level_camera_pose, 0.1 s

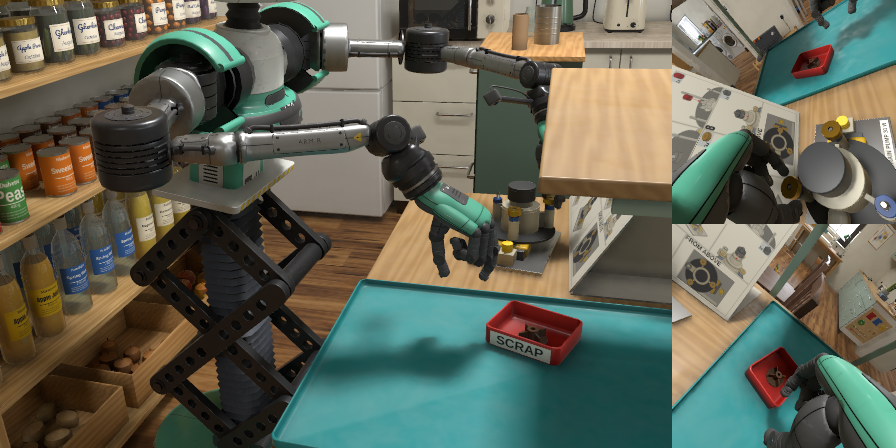R 160 455 879, 0 100 -1, 96 0 -30, 24, tips 15 19 125, 15 75 125, 6 43 74, -10 40 66, -21 39 59. L 367 463 1165, 1 100 1, -17 -1 99, 17, tips 15 -24 125, 16 -70 125, 6 -44 74, -10 -41 66, -21 -39 59. Base. Camera 558, -2 39 92, 100 5 0
R540614470500600499596500470024t500500500i500500500m500500500r500500500l500500500 L592616541501600501483499599017t500500500i500500500m500500500r500500500l500500500 B500500500

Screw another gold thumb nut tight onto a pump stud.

R540614469 L592616541501600500465501594017r500500499
